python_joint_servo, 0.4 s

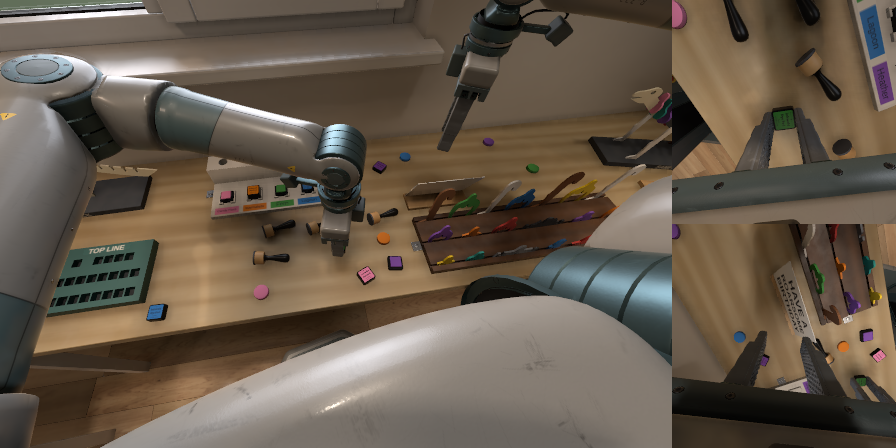R joints 124 72 -113 126 -77 92 3, 447 -400 190, 0 -1 -100, -74 67 0, 50. L joints 91 -3 -101 116 -94 80 2, 364 -127 34, 0 -1 -100, 88 -47 0, 31. Torso joints 598. Base. Camera 119 -28 548, 49 -18 -85, -35 -94 0
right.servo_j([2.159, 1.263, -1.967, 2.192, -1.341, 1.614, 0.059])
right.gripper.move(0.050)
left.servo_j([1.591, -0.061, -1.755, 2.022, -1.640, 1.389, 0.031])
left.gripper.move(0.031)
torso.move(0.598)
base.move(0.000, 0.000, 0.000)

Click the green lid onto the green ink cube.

left.servo_j([1.651, 0.092, -1.691, 1.897, -1.533, 1.431, -0.120])
left.gripper.move(0.023)
